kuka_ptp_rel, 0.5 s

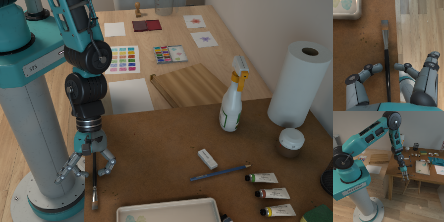R joints 5 58 115 20 -12 130, 502 -145 138, 29 -36 -89, -70 -71 6, 21, tips 0 -19 108, 19 82 112, 0 17 109, -19 82 112. Camera 904 -426 781, -41 61 -67, 82 57 2

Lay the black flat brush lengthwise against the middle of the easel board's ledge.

PTP_REL {A1 -0.04, A2 0.93, A3 -0.47, A4 0.05, A5 -0.42, A6 0.20}
GRIP(20.3)
